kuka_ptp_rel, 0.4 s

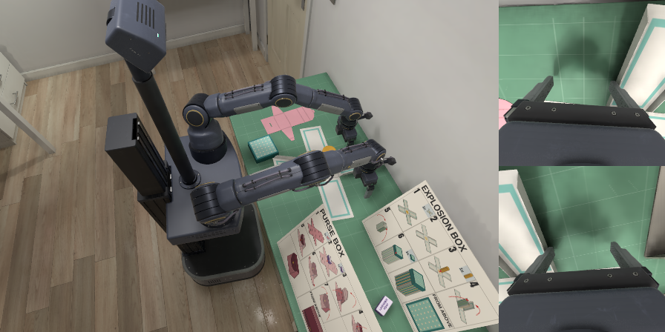R joints -7 74 4 47 -31 63 23, 665 -112 32, 6 -5 -100, -1 -100 5, 110. L joints -20 77 -34 47 11 60 5, 667 118 31, 7 5 -100, 0 -100 -5, 109. Torso joints 536. Base. Camera 172 -635 1154, 4 53 -85, 98 -17 -6

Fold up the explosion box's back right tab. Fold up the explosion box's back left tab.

R: PTP_REL {A1 -5.25, A2 -13.25, A3 -7.80, A4 26.53, A5 -7.75, A6 -26.33, A7 14.76}
R: GRIP(110.0)
L: PTP_REL {A1 -7.82, A2 -11.66, A3 -0.98, A4 26.32, A5 0.02, A6 -27.75, A7 -1.03}
